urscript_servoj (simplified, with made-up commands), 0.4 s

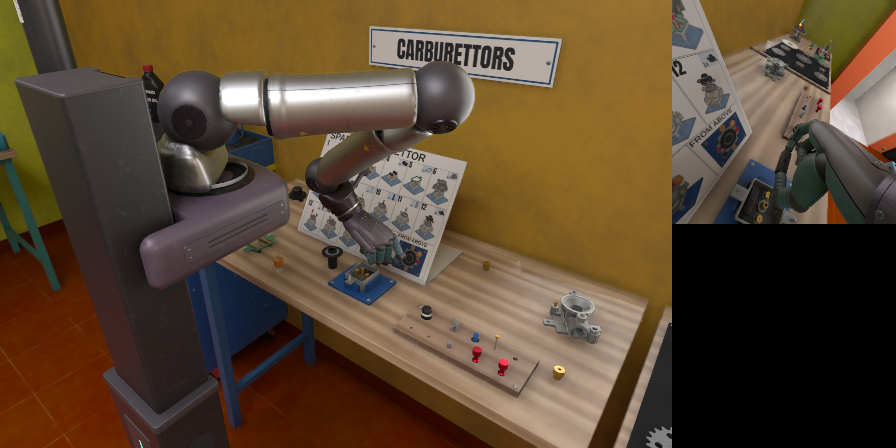R joints 50 88 47 123 49 -89 -1, 395 -103 83, 21 0 -98, 2 -100 0, 19, tips 17 23 106, 17 70 108, 7 45 62, -10 42 56, -22 42 51. Torso joints 913. Base. Camera -316 -592 657, 66 58 -48, 65 -76 -2
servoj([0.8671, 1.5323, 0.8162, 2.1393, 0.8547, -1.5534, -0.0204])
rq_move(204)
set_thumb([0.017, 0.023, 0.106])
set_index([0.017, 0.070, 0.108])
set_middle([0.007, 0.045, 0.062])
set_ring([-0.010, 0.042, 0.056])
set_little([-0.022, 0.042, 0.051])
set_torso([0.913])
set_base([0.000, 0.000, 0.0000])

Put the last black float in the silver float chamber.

servoj([0.7469, 1.6615, 0.8011, 2.1444, 0.8437, -1.6631, 0.1205])
rq_move(244)
set_thumb([0.016, 0.026, 0.105])
set_index([0.018, 0.064, 0.106])
set_ring([-0.011, 0.042, 0.056])
set_little([-0.021, 0.041, 0.051])
